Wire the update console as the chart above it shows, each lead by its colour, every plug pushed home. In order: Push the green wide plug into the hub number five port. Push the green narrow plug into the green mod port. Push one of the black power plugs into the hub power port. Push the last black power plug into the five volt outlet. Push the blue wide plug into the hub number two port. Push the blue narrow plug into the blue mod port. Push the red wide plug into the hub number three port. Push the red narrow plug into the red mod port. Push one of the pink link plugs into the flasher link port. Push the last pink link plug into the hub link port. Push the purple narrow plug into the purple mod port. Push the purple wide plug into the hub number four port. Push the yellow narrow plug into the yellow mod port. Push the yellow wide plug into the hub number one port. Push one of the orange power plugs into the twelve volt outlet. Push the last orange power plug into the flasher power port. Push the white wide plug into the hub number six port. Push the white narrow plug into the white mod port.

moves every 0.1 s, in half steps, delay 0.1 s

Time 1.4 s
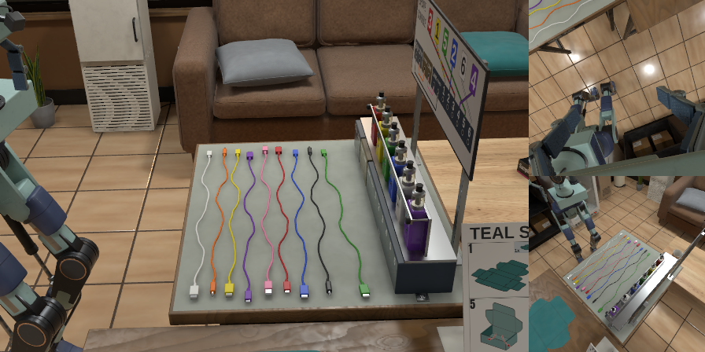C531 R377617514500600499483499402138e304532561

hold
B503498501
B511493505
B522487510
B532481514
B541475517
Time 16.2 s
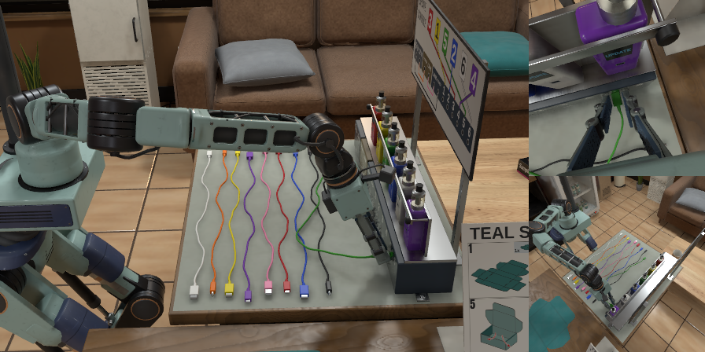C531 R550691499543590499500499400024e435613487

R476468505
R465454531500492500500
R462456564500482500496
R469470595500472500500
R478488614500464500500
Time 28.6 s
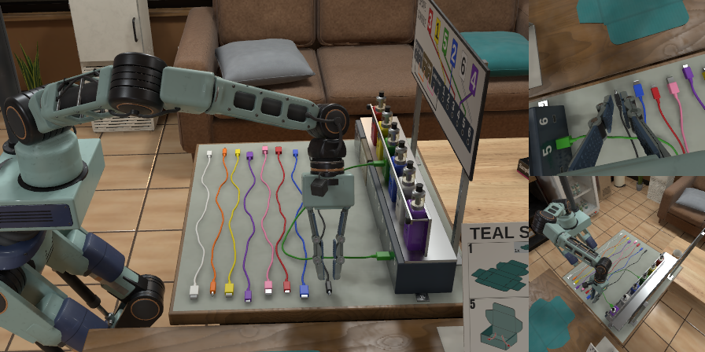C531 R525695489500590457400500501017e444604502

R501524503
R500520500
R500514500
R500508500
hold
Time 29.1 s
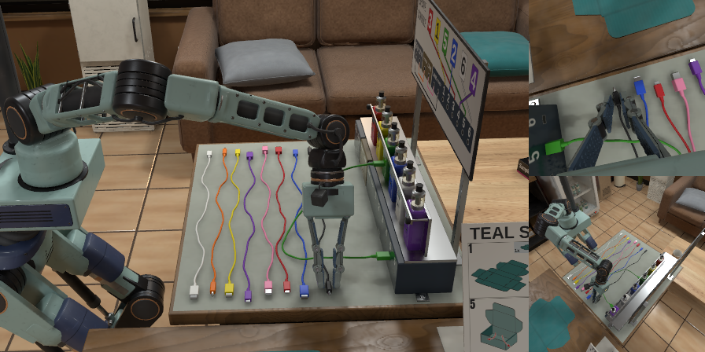C531 R525700489500590457400500501017e445606502

R500504500500502500492
R500504500500502500492
R500504500500500500492
R498502499500500500495
R498502499500500500495
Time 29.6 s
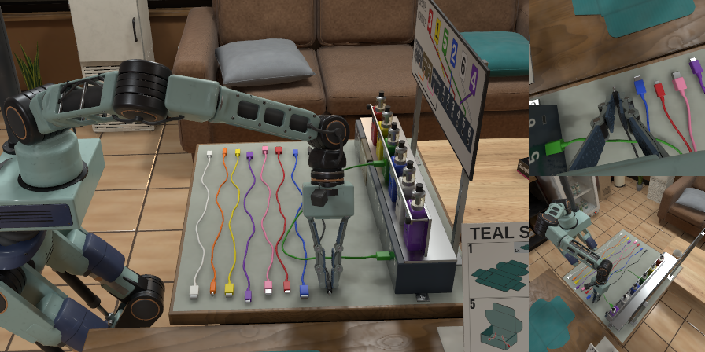C531 R525700489500590457400501501010e445606502

R498502499500500500495
hold
hold
R494484500
R487466499500496500500
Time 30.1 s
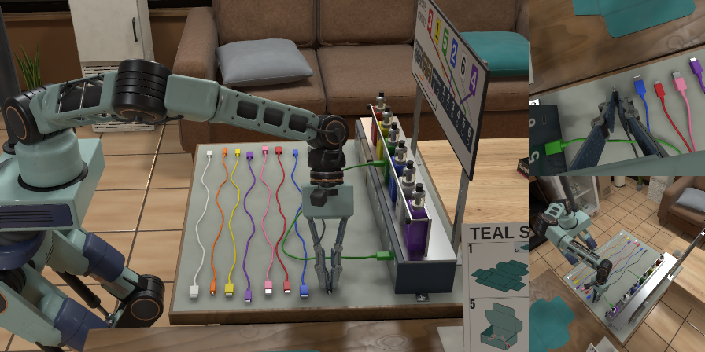C531 R524699489500590457400500501010e444605502

R485460500500480500500
R482466501502464501500
R477472499502456501500
R472472499500452500500
R471474501500450500500
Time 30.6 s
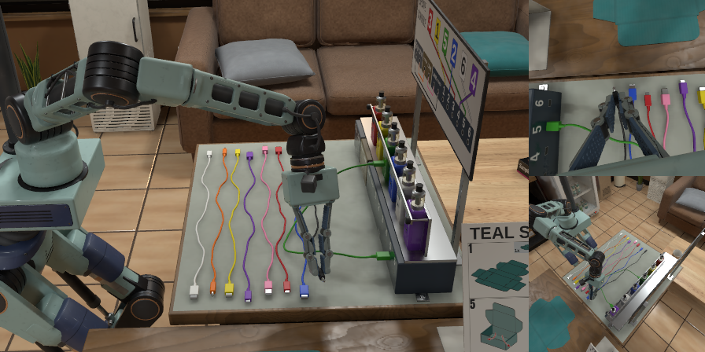C531 R518690489514590459405501469010e431593496

R469476502500452500500
R465480501502452501500
R462482502501450503500
R463484500499450502500
R462486502500450500500
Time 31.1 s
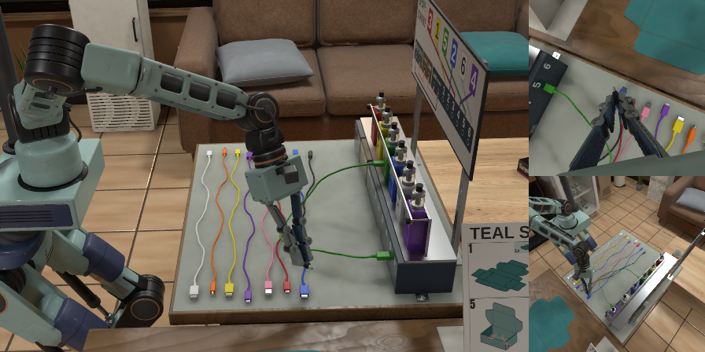C531 R509685490531590469429500430010e411585489

R462486502502450501500
R462488504502452501500
R459490509500450500500
R462490514500450500500
R464488524502450501500
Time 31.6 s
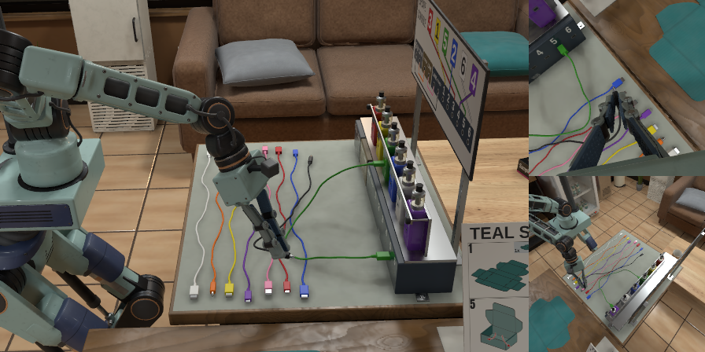C531 R498681492541590486468499405010e391585482

R468490541502452501500
R473490569500460500500
R481488594499470502500
R491490611499484502500e525478519
R502492620
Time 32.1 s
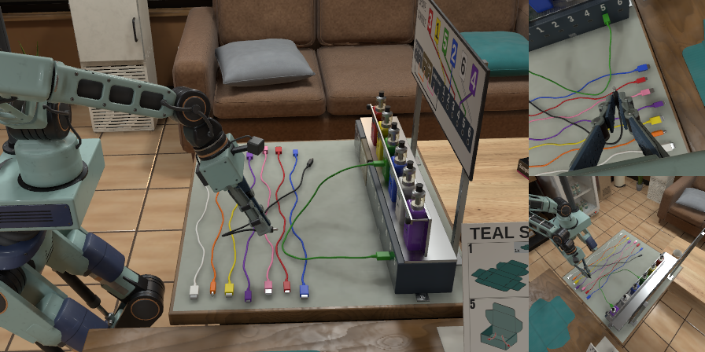C531 R492678512543590499500499400010e386584482

R515496621
R524496620
R533498620502498501500e587482547
R541496615e592494545
R556498610e600502550
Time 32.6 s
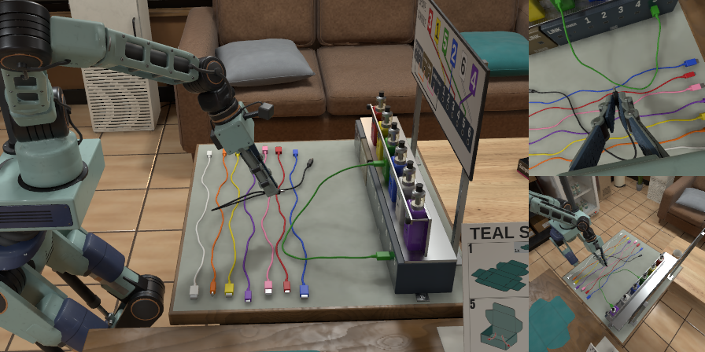C531 R499677544543590500500499400010e408577495

R568500602e601510555
R578506593e601524553
R587510582e600536552
R595522557e592548545
R604534530e583560535
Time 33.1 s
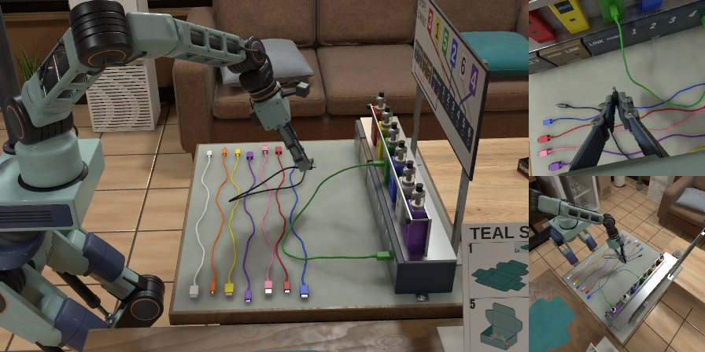C531 R521679568542591500501499400010e435584509

R600542494e565564516
R587542467499500497500e545560501
R569536455
R553532455
R533522462
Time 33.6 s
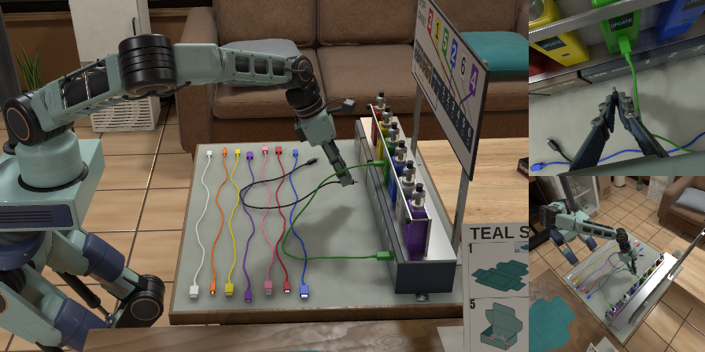C531 R542690562542591499501499400010e447599511

R520514472
R511506485
hold
hold
hold
R503500499
